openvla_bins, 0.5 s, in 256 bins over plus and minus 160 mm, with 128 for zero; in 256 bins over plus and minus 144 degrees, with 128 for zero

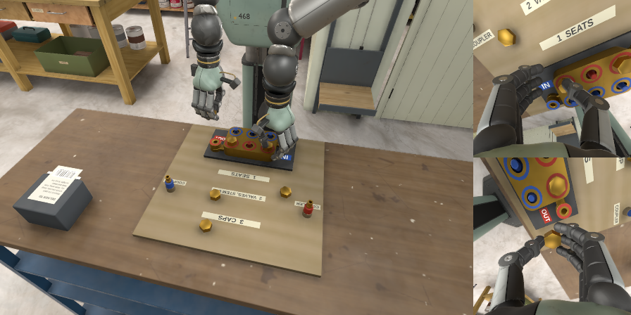R -72 -137 819, -1 73 68, -51 59 -63, 22, tips 0 -20 145, 23 12 145, 0 20 147, -23 13 145. L 99 -29 766, 2 71 70, -74 -46 49, 32, tips 0 25 145, 23 -22 146, 0 -24 147, -23 -23 147. Base. Camera 618, -2 -70 -71

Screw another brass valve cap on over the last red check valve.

216 139 120 128 121 121 15 128 128 128 128 128 128 128 128 128 128 128 128 139 158 103 127 96 94 61 128 128 128 128 128 128 128 128 128 128 128 128 128 128 128
